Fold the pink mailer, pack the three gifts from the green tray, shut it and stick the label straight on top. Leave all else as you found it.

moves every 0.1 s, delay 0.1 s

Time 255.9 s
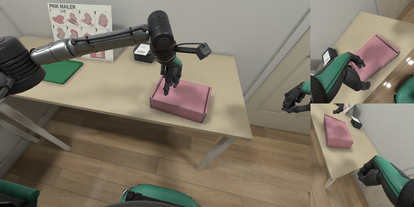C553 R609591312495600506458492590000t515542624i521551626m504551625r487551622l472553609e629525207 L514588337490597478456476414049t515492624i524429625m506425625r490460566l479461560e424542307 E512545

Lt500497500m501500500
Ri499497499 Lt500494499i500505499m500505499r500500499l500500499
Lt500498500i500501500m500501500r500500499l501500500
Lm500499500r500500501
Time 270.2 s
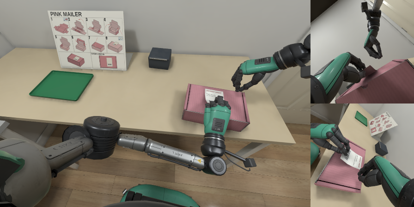C553 R582594340500600500410501544000t515541624i521551626m504551625r487551622l472553609e612565252 L559602326523542587489591459000t515456623i523445625m506445624r490457556l478458551e462586287 E512545

R466509508
R456512510
R459512509 Lt500493497m500506497
R472513506501500500500
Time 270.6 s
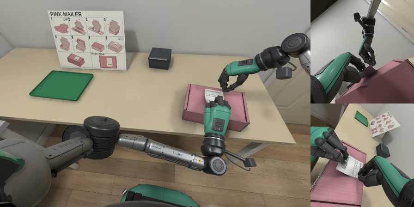C553 R570598343501600499410501544000t515541624i521551626m504551625r487551622l472553609e608568255 L559602326523542587489591459000t515456623i523445625m506445624r490457556l478458551e462586287 E512545

R487516503
R497518501
R499517500
R500512499
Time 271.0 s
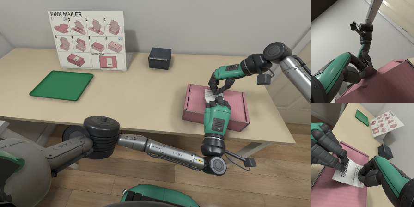C553 R564604345500600500410500544000t514541624i521550625m504550624r487551622l472553609e605571257 L558602326523542588489591459000t514457623i523446625m506446624r490457556l478458551e462586287 E512545

Rt501506498i500495498m500499500r500496500l500496500
Ri500494498
hold
hold
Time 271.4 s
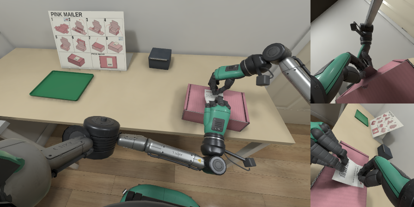C553 R564604345500600501410500544000t515540624i522549625m504549624r487548622l472549609e605571257 L559602326523542588489591459000t514457623i523446625m506446624r490457556l478458551e462586288 E512545

Lt500496499i500502499m500502499
Lt500499500i500501500m500501500
Lt500501500i500499500m500499500
Lt500502500i500498500m500498500
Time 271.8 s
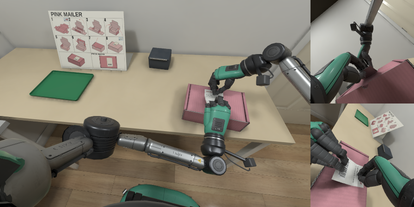C553 R564604345500600501410500544000t515541624i522549625m504549624r487547622l472549609e605571257 L559602326523542588489591459000t514458623i523445625m507445624r490457556l478458551e462587288 E512545

Lt500502500i500497500m500497500
Lt500503500i500497500m500497500
L500500501t500503500i500497500
Lt500503499
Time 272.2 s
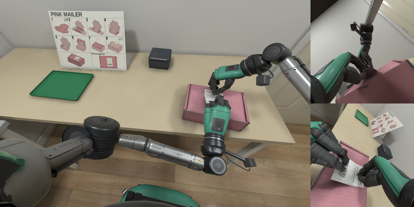C553 R564604345500600501410500544000t515541624i522549625m504549624r487547622l472549609e605571257 L559602326523542588489591459003t514460623i523443625m507442624r490457556l478458551e462587288 E512545

hold
hold
L500500499
L499499495t500499500
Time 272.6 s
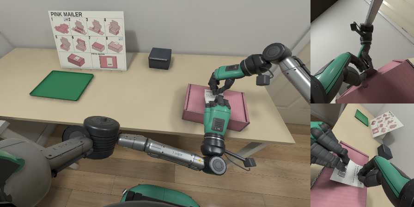C553 R564604345500600501410500544000t515541624i522549625m504549624r487547622l472549609e605571257 L558602326523542588489591459008t515464623i523441625m507442624r490457556l478458551e462586288 E512545

L498499492t500498500
L498498490t499496499
L498498490
Lt498494498
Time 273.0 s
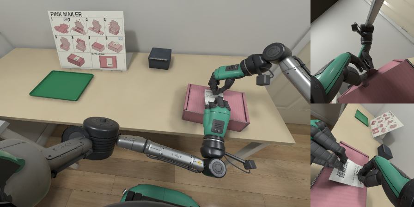C553 R564604345500600501410500544000t515541624i522549625m504549624r487547622l472549609e605571257 L558602324523542588489591459010t515466624i523441625m507442624r490457556l478458551e461587287 E512545

Lt498493498
hold
Lt498494498
L499498490t499495498
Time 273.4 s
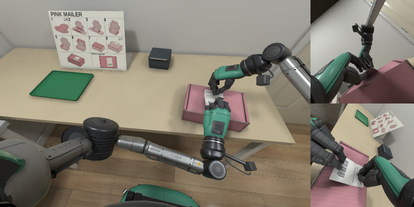C553 R564604345500600501410500544000t515541624i522549625m504549624r487547622l472549609e605571257 L557602323523542588489591459007t515463624i523441625m507442624r490457556l478458551e461587287 E512545

L496498479500501500500t499495497e498502498
R500505491 L489495472499503500500t499497498e489501501
R497494476 L479493480498505501500t501505501i500499500m500498500r500502504l500501501
R495494472499501500500t502506499 L469489492496508502500t501508503m500498501r500501504l501502505
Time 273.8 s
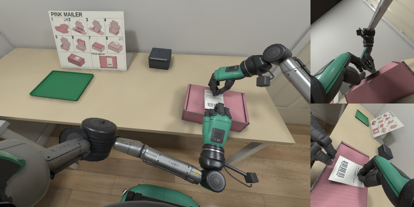C553 R564604344501600501410500544000t514541623i522549625m504549624r487547622l472549609e606571257 L556601316525542587488591459002t513458621i523441625m507442624r490457556l478458551e460588287 E512545

R496505481t502507499i499497499r500504500l500504500 L459483500495511502500i500499500m500498501r500502507l501503505
R498514491t502508498 L453481507494512502500t501510501i500493500m500493501l500502505e433474519
R499510498t502509497i498495498m500499499r500503500 L451483513494512502500t501513501i500488501m500488501r500501505l500501504e430465515
R497503490t502510497m500498499 L451486517494512503500t500517500i500484500m500484500r500500502l500500503e428460507
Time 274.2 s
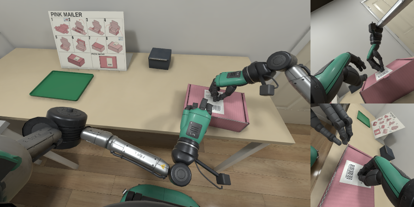C553 R562604336501600501411500545000t514542624i522550626m504550625r487550622l473552609e609572250 L540595315535549580480587455014t515467624i523438625m507438625r490460563l479461556e438582293 E512545

R493493476t503511496i499494497 L452488519494512503500t500514500i500487500m500487500r500500502e427456497
R492493471t503512496i499493497 L462491515495509503500l500500501e443464492
R495504481t503512495i499492496m500497498 L480494507e471480494
R498514491t503513494i499491496 L495499501499501500500
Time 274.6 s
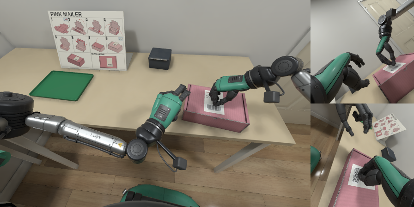C553 R560603327501600500411501545000t514544623i521551625m504550625r487551622l472553609e613572244 L521590321545558568468582452049t515485624i523421625m507421625r490460566l478461559e411566292 E512545

R500511498t503514494i500490496
R504495500t503510496i500494498m500500499r500503500l499502501
R510476501t502494500i500508501m500507500r500508500l497512502 L500500501
R522462500t502478502i500522501m499524502r500525501l499523501
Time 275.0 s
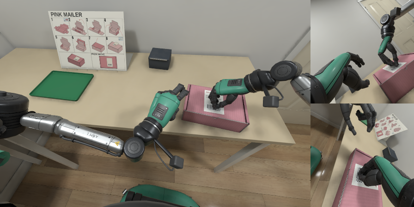C553 R560604326501600499411501545000t514544623i522551626m503551624r487553622l472554610e613573242 L521590321545558568468582452050t515486624i523421625m507421625r490460566l478461559e409565292 E512545

R537465495t502474502i500525500m499527501r500520500l499523500
R548475490t500477501m501519500r500518499l502516499
R552480489i500510499m501509499l502508498
R552480490m501503500r500505500
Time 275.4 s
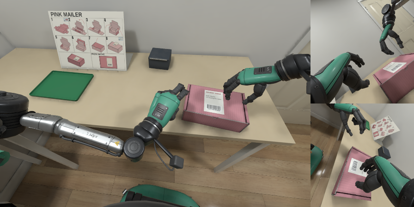C553 R576591324501600500411500545044t515518625i521576626m503578625r487577622l471580610e618566240 L521590321545558568469582452050t515486624i523421625m507421625r490460566l478461559e409565292 E512545

R552480491
R540484492l500501500
R521492495
hold
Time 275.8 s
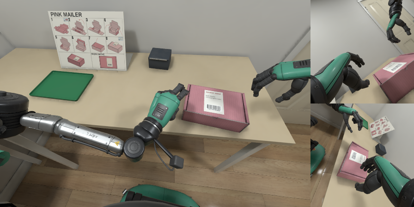C553 R593584321500600500411500545050t515515624i521579625m504580625r487580622l472582609e622560234 L521590321545558568469582452050t515486624i523421625m507421625r490460566l478461559e409565292 E512545

hold
hold
L500500500
hold
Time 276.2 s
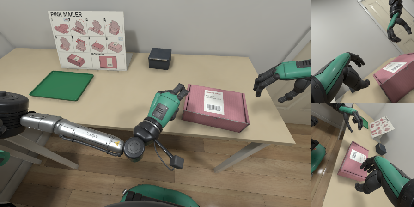C553 R594584321500600500411500545050t515514624i521579625m504580625r487580622l472582609e623560234 L521590321545558568469582452050t515486624i523421625m507421625r490460566l478461559e409565292 E512545

hold
hold
hold
hold
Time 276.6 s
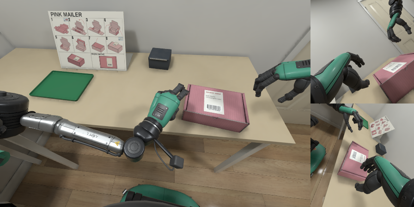C553 R594584321500600500411501545050t515514624i521579625m504580625r487580622l472582609e623560234 L521590321545558568469582452050t515486624i523421625m507421625r490460566l478461559e409565292 E512545

hold
hold
hold
hold
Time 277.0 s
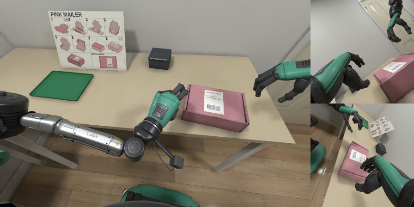C553 R594584321500600500411500545050t515514624i521579625m504580625r487580622l472582609e623560234 L521590321545558568469582452050t515486624i523421625m507421625r490460566l478461559e409565292 E512545

done
